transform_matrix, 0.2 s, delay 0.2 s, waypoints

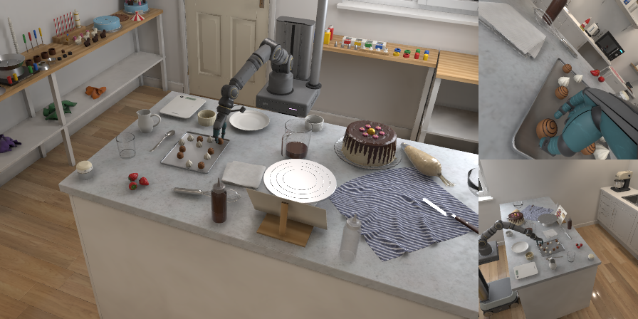R 658 -96 31, 0 0 -100, 99 -16 0, 22, tips 13 15 105, 13 63 106, 5 37 62. Base. Camera 2304 654 1162, -77 -30 -57, -38 93 1
matrix: 0.158 0.987 0.001 0.658 0.987 -0.158 0.001 -0.096 0.002 0.001 -1.000 0.031; gripper: 0.022; thumb: 0.013 0.015 0.105; index: 0.013 0.063 0.106; middle: 0.005 0.037 0.062
base: 0.000 0.000 0.000

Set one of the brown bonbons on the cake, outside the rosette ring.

matrix: 0.158 0.987 0.002 0.658 0.987 -0.158 0.001 -0.095 0.001 0.002 -1.000 0.020; middle: 0.005 0.037 0.061
